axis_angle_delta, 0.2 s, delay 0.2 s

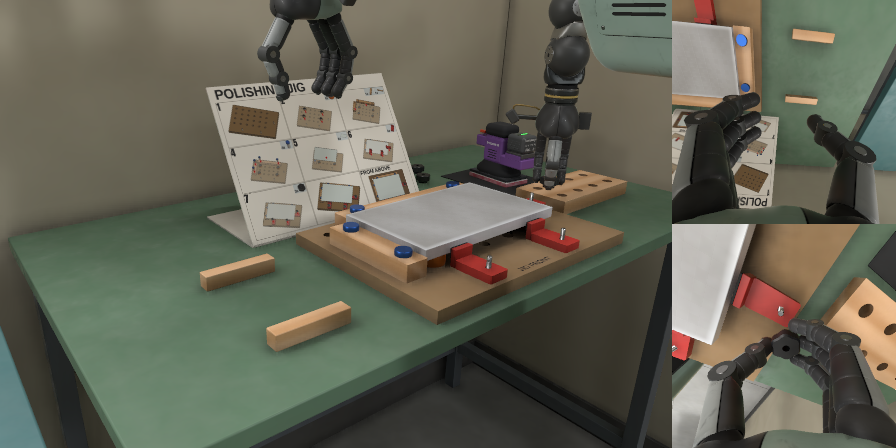R 438 -215 89, 0 0 -100, 70 -71 0, 25, tips 0 -20 145, 23 14 145, 0 23 147, -23 13 145. L 381 333 304, 0 0 -100, -19 98 0, 54, tips 0 37 145, 23 -35 146, 0 -35 146, -23 -35 146. Base. Camera -336 654 405, 83 -43 -36, -45 -89 0

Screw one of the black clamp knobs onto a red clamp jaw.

right position: 0.5 0.8 -0.2; gripper: 1.1; thumb: 0.0 0.6 -0.2; index: 0.0 0.2 0.0; middle: 0.0 -1.1 -0.3; ring: 0.0 0.2 0.0
left position: 0.0 0.0 0.0; gripper: 5.4; thumb: 0.0 0.1 0.0; index: 0.0 -0.1 0.0; middle: 0.0 0.0 0.0; ring: 0.0 0.0 0.0
base: 0.0 0.0 0.0
